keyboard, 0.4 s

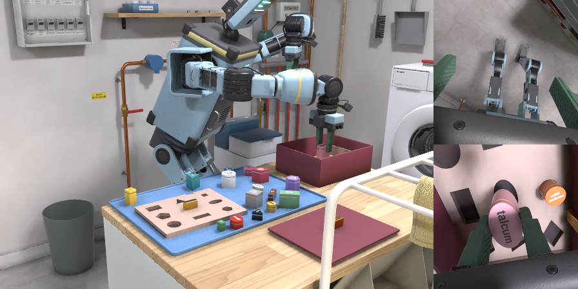R 366 446 1469, 0 100 0, 57 0 -82, 33. L 324 264 1936, 0 100 0, -39 0 -92, 110. Base. Camera 535, 0 29 96, 100 0 0

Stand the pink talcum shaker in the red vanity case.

R> d2 f20 w2 x6
